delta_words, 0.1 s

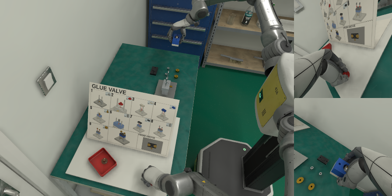R 199 769 1121, -2 100 -9, -97 0 24, 37, tips 14 23 134, 25 76 135, 7 76 135, -11 76 131. L 47 937 307, 0 100 0, 77 0 -64, 10, tips 16 -37 134, 25 -60 136, 6 -65 135, -11 -57 131. Base. Camera 963, 2 77 64, 100 -2 0

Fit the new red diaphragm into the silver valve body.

R up 1 tipaway 0 close 15t498523494i499488497m500494498r500496499 L up 16 close 10t500495499i499504498m500501500r500501500 B500500500
